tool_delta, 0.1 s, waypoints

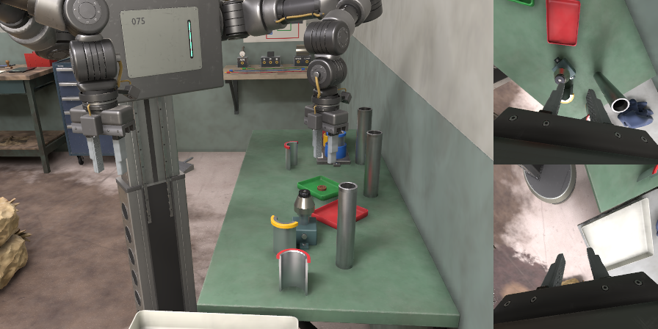R -282 316 831, 0 100 0, 95 0 -30, 42. L 181 396 1069, 0 100 0, 53 0 -85, 43. Base. Camera 646, -1 36 93, 100 4 0

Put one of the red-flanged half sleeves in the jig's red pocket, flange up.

R501501500500499499500 L501500500500501499501 B494500413
